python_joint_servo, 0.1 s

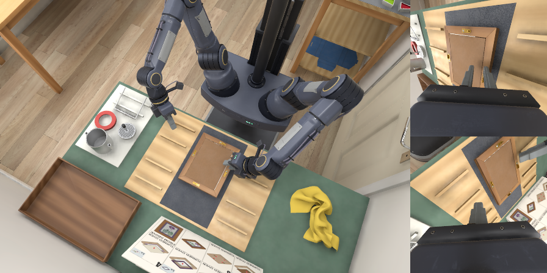R joints -12 5 -15 106 12 55 18, 438 -186 115, 25 45 -86, 41 75 52, 0. L joints -4 25 3 99 16 55 -2, 461 76 54, 0 -57 -82, 0 82 -57, 22. Torso joints 350. Base. Camera 776 136 1113, -33 -17 -93, -46 89 0
right.servo_j([-0.208, 0.094, -0.255, 1.853, 0.204, 0.960, 0.316])
right.gripper.move(0.000)
left.servo_j([-0.068, 0.443, 0.058, 1.726, 0.284, 0.961, -0.041])
left.gripper.move(0.022)
torso.move(0.350)
base.move(0.000, 0.000, 0.000)

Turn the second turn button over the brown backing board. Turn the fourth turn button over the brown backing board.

right.servo_j([-0.223, 0.133, -0.235, 1.828, 0.207, 0.979, 0.289])
left.servo_j([-0.082, 0.429, 0.055, 1.700, 0.270, 0.994, -0.015])
left.gripper.move(0.000)
